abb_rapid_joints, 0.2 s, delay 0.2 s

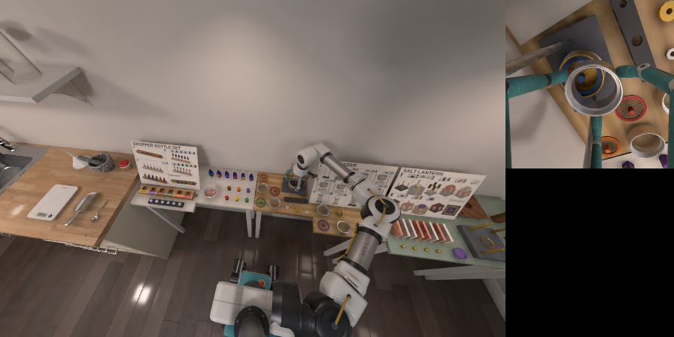R joints 100 36 -104 75 -85 79 93, 643 -170 953, 9 -1 -100, -56 83 -6, 72, tips 0 -38 198, 40 22 199, -31 31 199. Torso joints 364. Base. Camera 71 7 1878, 56 9 -82, 16 -99 0
MoveAbsJ [99.8,36.4,-104.4,75.0,-85.0,78.8,93.5], vmax, fine, tool0;
g_MoveTo 71.9;
Set_thumb [0.0,-37.6,198.3];
Set_index [40.2,21.6,199.3];
Set_middle [-31.4,30.5,198.6];
Set_torso [364.0];
Set_base [0.0,0.0,0.0];

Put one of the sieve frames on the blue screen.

MoveAbsJ [98.7,36.3,-104.6,72.7,-85.2,78.2,93.8], vmax, fine, tool0;
g_MoveTo 56.4;
Set_thumb [0.0,-30.5,197.2];
Set_index [17.8,14.8,195.3];
Set_middle [-25.1,6.5,196.6];
Set_base [-0.1,-0.2,0.0];
